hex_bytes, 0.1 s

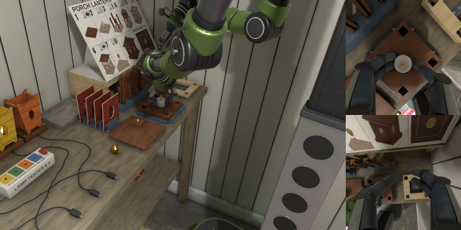R -14 438 1221, -38 91 18, 44 0 90, 32, tips 0 -25 145, 12 24 147, -12 24 147. L -11 617 1051, -10 93 36, 97 1 25, 36, tips 0 27 145, 12 -25 146, -12 -27 147. Base. Camera 668, 3 55 84, 100 -6 0

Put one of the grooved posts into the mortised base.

800800800800800800BED8008008008008008008008008008227FF7B680080080092C800800800800800800800800800800800800
